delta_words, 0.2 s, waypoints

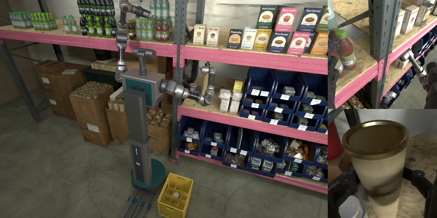R 481 768 1948, 29 33 90, 95 0 -31, 51, tips 0 -38 145, 23 87 141, 0 31 146, -23 89 140. L -110 204 1761, 87 34 35, 38 0 -93, 126, tips 0 76 145, 23 -74 147, 0 -74 147, -23 -74 147. Base. Camera 2171, 0 55 83, 100 0 0

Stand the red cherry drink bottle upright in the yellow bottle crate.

R up 1 close 15t500512498i500503498m500483496r500501499 L left 1t500499500i500501500m500501500r500501500 B500500500
